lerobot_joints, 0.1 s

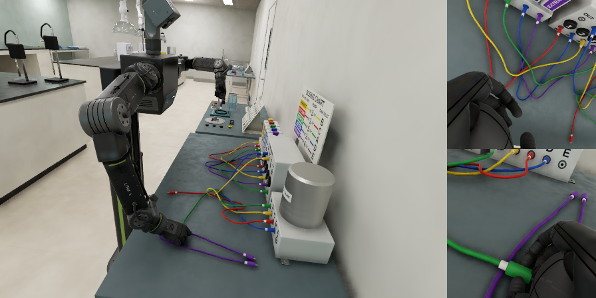R joints 49 85 -126 89 63 31 45, 271 -441 -2, 3 45 -89, 100 -7 0, 4, tips 15 27 89, 15 51 90, 5 36 60, -8 34 54, -18 33 49. L joints 84 98 -79 129 126 -71 87, 327 245 366, -26 -91 -32, -43 -18 88, 11, tips 14 -23 91, 14 -56 92, 6 -37 62, -9 -33 55, -18 -33 50. Torso joints 871. Base. Camera 407 -1061 628, -1 91 -41, 99 6 9
{"right_j1.pos": 49.2, "right_j2.pos": 84.7, "right_j3.pos": -125.8, "right_j4.pos": 89.4, "right_j5.pos": 62.6, "right_j6.pos": 31.0, "right_j7.pos": 45.1, "right_grip.pos": 5, "right_thumb_x.pos": 14.7, "right_thumb_y.pos": 27.3, "right_thumb_z.pos": 89.1, "right_index_x.pos": 15.1, "right_index_y.pos": 51.1, "right_index_z.pos": 90.5, "right_middle_x.pos": 5.5, "right_middle_y.pos": 36.5, "right_middle_z.pos": 60.5, "right_ring_x.pos": -8.3, "right_ring_y.pos": 33.9, "right_ring_z.pos": 54.1, "right_little_x.pos": -18.0, "right_little_y.pos": 32.8, "right_little_z.pos": 49.2, "left_j1.pos": 83.7, "left_j2.pos": 98.1, "left_j3.pos": -79.4, "left_j4.pos": 129.1, "left_j5.pos": 125.5, "left_j6.pos": -71.0, "left_j7.pos": 87.2, "left_grip.pos": 14, "left_thumb_x.pos": 14.2, "left_thumb_y.pos": -22.7, "left_thumb_z.pos": 90.9, "left_index_x.pos": 14.4, "left_index_y.pos": -56.1, "left_index_z.pos": 91.8, "left_middle_x.pos": 5.7, "left_middle_y.pos": -36.9, "left_middle_z.pos": 62.0, "left_ring_x.pos": -8.6, "left_ring_y.pos": -33.5, "left_ring_z.pos": 55.3, "left_little_x.pos": -18.1, "left_little_y.pos": -32.7, "left_little_z.pos": 49.9, "t1.pos": 871.4, "forward.pos": 0.0, "left.pos": 0.0, "turn_left.pos": 0.0}

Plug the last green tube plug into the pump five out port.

{"right_j1.pos": 49.3, "right_j2.pos": 84.7, "right_j3.pos": -125.8, "right_j4.pos": 89.4, "right_j5.pos": 62.6, "right_j6.pos": 31.0, "right_j7.pos": 45.1, "right_grip.pos": 2, "right_thumb_x.pos": 14.7, "right_thumb_y.pos": 28.3, "right_thumb_z.pos": 89.1, "right_index_x.pos": 15.1, "right_index_y.pos": 49.1, "right_index_z.pos": 90.5, "right_middle_x.pos": 5.5, "right_middle_y.pos": 36.5, "right_middle_z.pos": 61.5, "right_ring_x.pos": -8.2, "right_ring_y.pos": 33.9, "right_ring_z.pos": 55.1, "right_little_x.pos": -17.7, "right_little_y.pos": 32.8, "right_little_z.pos": 50.8, "left_j1.pos": 83.7, "left_j2.pos": 98.1, "left_j3.pos": -79.4, "left_j4.pos": 129.1, "left_j5.pos": 125.5, "left_j6.pos": -71.0, "left_j7.pos": 87.1, "left_grip.pos": 15, "left_thumb_x.pos": 14.1, "left_thumb_y.pos": -22.7, "left_thumb_z.pos": 90.9, "left_index_x.pos": 13.9, "left_index_y.pos": -56.6, "left_index_z.pos": 92.0, "left_middle_x.pos": 5.7, "left_middle_y.pos": -36.2, "left_middle_z.pos": 61.7, "left_ring_x.pos": -8.9, "left_ring_y.pos": -33.8, "left_ring_z.pos": 55.1, "left_little_x.pos": -17.9, "left_little_y.pos": -32.7, "left_little_z.pos": 50.0, "t1.pos": 871.4, "forward.pos": 0.1, "left.pos": 0.0, "turn_left.pos": 0.0}
